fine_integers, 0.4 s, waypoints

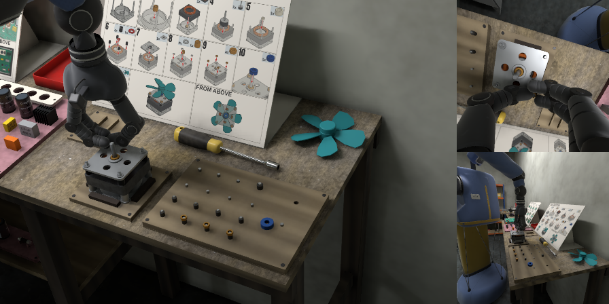R 598 49 63, 0 0 -100, -93 36 0, 0, tips 0 -11 159, 15 1 156, -15 14 162. Camera 787 -917 766, 2 79 -62, 99 -9 -7
59799,4922,6273,17738,-25883,-10,0,0,-1080,15888,1517,65,15611,-1517,1367,16173

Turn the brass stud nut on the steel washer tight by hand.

59537,5173,6187,11980,-28966,93,0,0,524,14730,1517,-521,15215,-1517,-603,15075
